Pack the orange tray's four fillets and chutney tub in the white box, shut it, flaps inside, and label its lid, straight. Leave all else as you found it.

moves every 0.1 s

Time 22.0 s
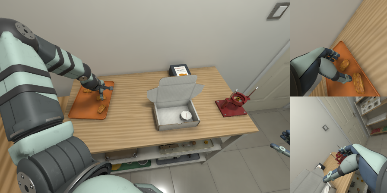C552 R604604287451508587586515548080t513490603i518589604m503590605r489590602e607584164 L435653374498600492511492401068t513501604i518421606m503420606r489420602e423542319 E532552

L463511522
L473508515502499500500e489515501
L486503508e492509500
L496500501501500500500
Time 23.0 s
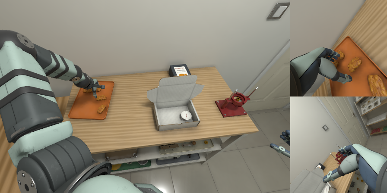C552 R604604287451508587586515548080t513490603i518589604m503590605r489590602e607584164 L426657380497600494511495401068t513501604i518421606m503420606r489420602e418548319 E532552

hold
hold
L505510499500502500500t500495501i500502500m500503500r500504500
L509522499500503500500t500494501i500503500m500505500r500506500
L508529499500503500500t500495500i500503500r500506500
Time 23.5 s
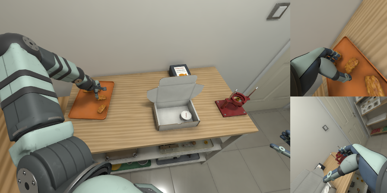C552 R604604287451508587586515548080t513490603i518589604m503590605r489590602e607584164 L428661380497600494509495401063t513498605i518422606m503423606r489424602e419552322 E532552

L507529500500503500500i500503500m500505500r500504500
L504525499t500498500i500503500m500504500
L501519498t500498500i500503500
L500509499t500500499i500499500m500500499
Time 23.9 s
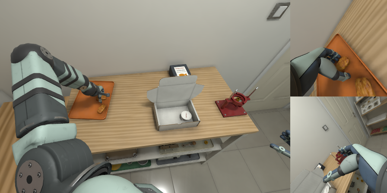C552 R604604287451508587586515548080t513490603i518589604m503590605r489590602e607584164 L429672380496600494506495400055t513494605i518426606m503428606r489427602e421560325 E532552

L500502499t500495500i500501500m500501500
L500500499t500490500i500504500m500503500
L500500499t501486500i500507500m500505500
Lt500501500i500500499m500501500r500502500
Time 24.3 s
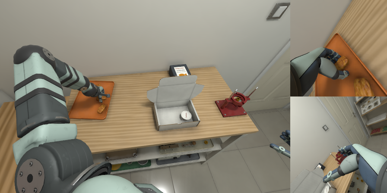C552 R604604287451508587586515548080t513490603i518589604m503590605r489590602e607584164 L429673380496600495507495400043t513485605i518428606m504431605r489427602e422561326 E532552

Lt500502500i500502500m500503500r500506500
Lt499499500i500505500m500506500r500509500
Lt500493500i500509500m500509500r500510500
Lt500490500i500511500m500510500r500511500
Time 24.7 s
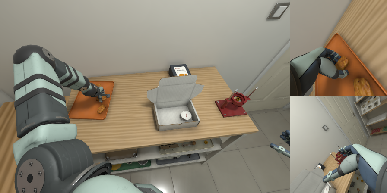C552 R604604287451508587586515548080t513490603i518589604m503590605r489590602e607584164 L429673380496600495506495400037t513484605i518433605m504437605r489436602e421561325 E532552

Lt500496500i500512500m500505500r500505500
Lt500499500i500500499m500501500r500503500
Lt500494498i500499499m500501499r501501500
Lt500488497i500500499m500502499
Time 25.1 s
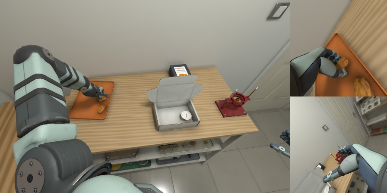C552 R604604287451508587586515548080t513490603i518589604m503590605r489590602e607584164 L429673380496600494506495400031t513482605i518438605m503439606r489441602e421561325 E532552

Lt500488497i500505500m500503499
Lt500488497i500507499m500506498r500502499
hold
hold
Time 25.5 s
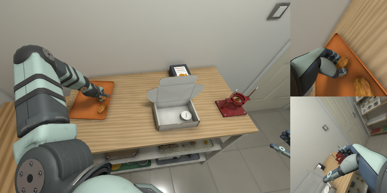C552 R604604287451508587586515548080t513490603i518589604m503590605r489590602e607584164 L429673380496600494506495400028t514480604i518439605m503439605r490441602e422561325 E532552

L499484499r500501500
L501468498500501500500
L513459492501504500500
L527460483500507501500e503465488
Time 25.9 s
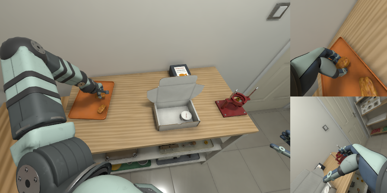C552 R604604287451508587586515548080t513490603i518589604m503590605r489590602e607584164 L432662378497600495504495400028t514480604i518439605m503440605r489441602e420552322 E532552

L541469475500511502500
L550480470500513503500
L554487468499513502500
L554489467499512501500
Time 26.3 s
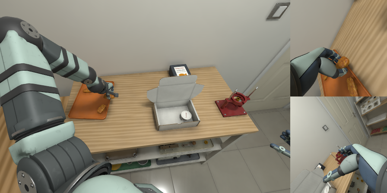C552 R604604287451508587586515548080t513490603i518589604m503590605r489590602e607584164 L451652367493600496487495401028t514480604i518439605m503440605r489441602e427541321 E532552

L553489465499512501500e526487503
L552490464498511500500t499489497r500502500
L553491466498510499500
L555493468499510499500
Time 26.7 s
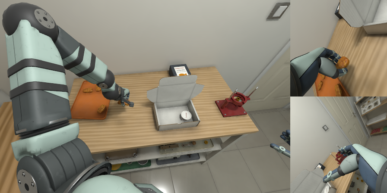C552 R604604287451508587586515548080t513490603i518589604m503590605r489590602e607584164 L474648353492600495471493405028t513480604i518439605m503440605r489441602e440535322 E532552

L557496471499510499500
L558498474499510498500
L560501478498510498500
L560504483498511499500
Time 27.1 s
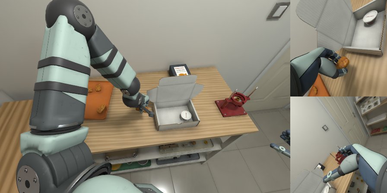C552 R604604287451508587586516548080t513490603i518589604m503590605r489590602e607584164 L499647342493600495457493410028t513480604i518439605m503440605r489441602e462533322 E532552

L559507490497511500500
L556509495495511501500
L545508498496509501500
L532506499497507500500
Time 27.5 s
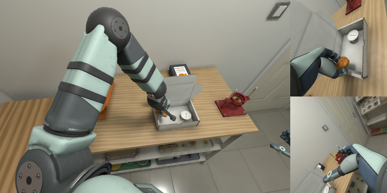C552 R603604287451508587586516548080t513490603i518589604m503590605r489590602e606584164 L522650340490599491444487418028t513480604i518439605m503440605r489441602e478538321 E532552

L516503500
L504500500
hold
hold
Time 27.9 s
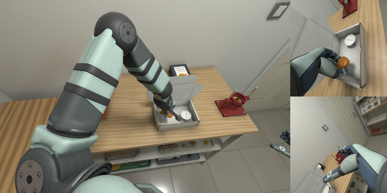C552 R603604287451508587586515548080t513490603i518589604m503590605r489590602e606584164 L527651339490599490441486420028t513480604i518439605m503440605r489441602e481539321 E532552

L499499500500500500500t498489498r500503499
hold
L499508499
L499522497
